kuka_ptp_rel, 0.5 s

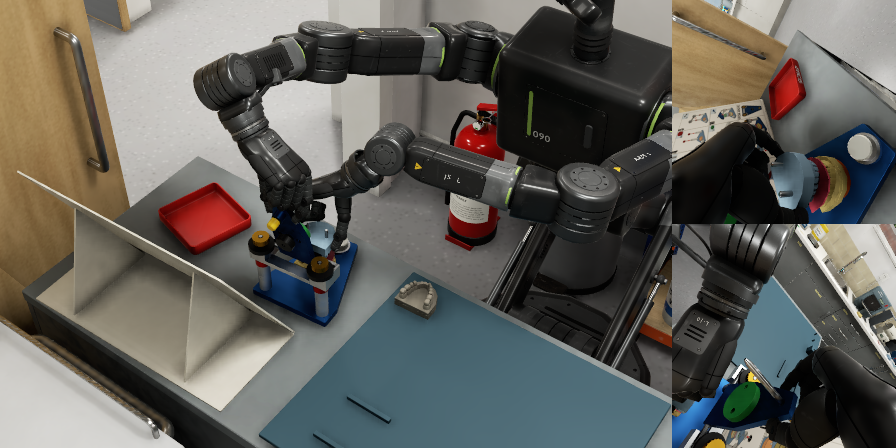R joints 117 29 -85 40 126 -96 -77, 614 -227 229, 17 1 -99, -8 100 0, 20, tips 14 23 124, 14 70 125, 6 45 63, -10 43 56, -22 42 51. L joints 106 -9 -87 67 80 -55 -13, 528 -236 102, 42 4 -91, -7 100 1, 41, tips 15 -9 125, 15 -84 125, 6 -45 63, -11 -43 56, -22 -42 51. Torso joints 214. Base. Camera 1465 540 1293, -57 -44 -69, -60 80 -2

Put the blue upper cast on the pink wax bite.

R: GRIP(4.6)
L: PTP_REL {A1 -0.69, A2 0.17, A3 0.28, A4 -0.47, A5 0.15, A6 0.31, A7 0.71}
L: GRIP(25.7)
